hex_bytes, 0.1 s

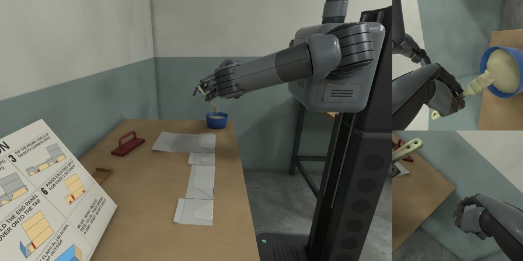R 47 309 1361, -18 98 0, -98 -18 0, 0, tips 35 77 94, 30 110 121, 6 40 65, -13 37 59. L 60 285 1183, -73 64 25, -32 0 -95, 8, tips 17 -34 123, 24 -57 125, 6 -58 124, -14 -43 56. Base. Camera 440, 0 37 93, 100 1 0

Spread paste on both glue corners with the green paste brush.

800800800800800800FFF8008008008008008008008008008008008008219337FD7A782D79FFFF800800800800800800800800800800800800800800800
